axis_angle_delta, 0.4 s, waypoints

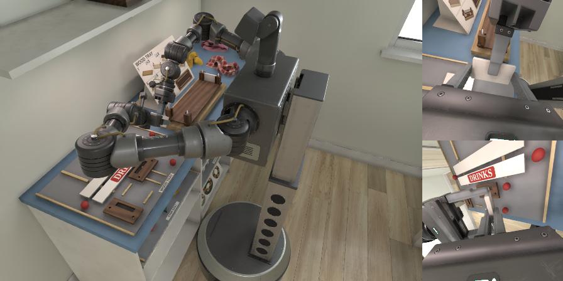R 461 54 190, 0 61 -79, 0 -79 -61, 7. L 461 69 187, 0 -77 -64, -100 0 0, 85. Base. Camera -108 885 948, 27 -69 -67, -92 -39 3

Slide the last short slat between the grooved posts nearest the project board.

right position: 0.0 0.0 0.0; rotation: -0.90 0.35 -0.26 0.4; gripper: 0.0
left position: 0.0 0.0 0.0; gripper: 9.8
base: 0.0 0.0 0.0
